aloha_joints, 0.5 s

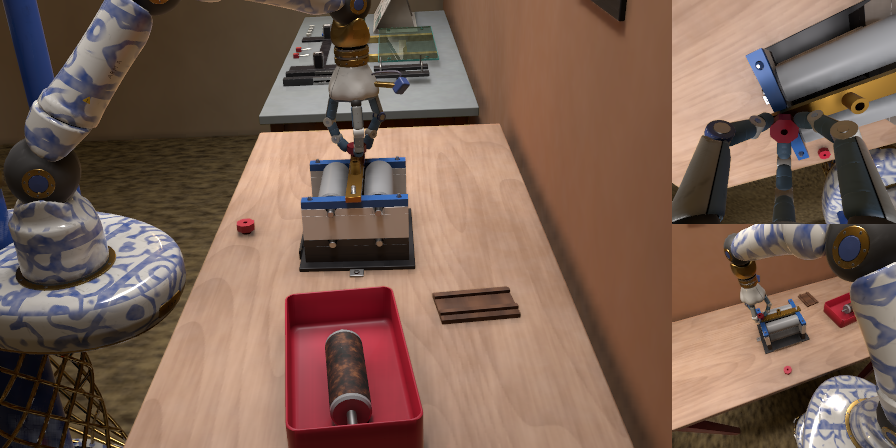R joints -35 32 14 77 -8 71 172, 437 368 150, 1 0 -100, -54 -84 0, 28, tips 0 -22 146, 19 10 146, -19 11 146. Torso joints 467. Base. Camera 934 -811 627, -38 81 -44, 92 39 -6
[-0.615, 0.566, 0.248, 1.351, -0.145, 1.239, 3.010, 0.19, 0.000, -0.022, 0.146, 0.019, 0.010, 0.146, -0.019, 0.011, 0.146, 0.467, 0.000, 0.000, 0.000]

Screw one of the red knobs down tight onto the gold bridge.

[-0.598, 0.566, 0.272, 1.358, -0.158, 1.235, 2.751, 0.28, 0.000, -0.029, 0.146, 0.025, 0.014, 0.146, -0.025, 0.015, 0.146, 0.467, 0.000, 0.000, 0.000]
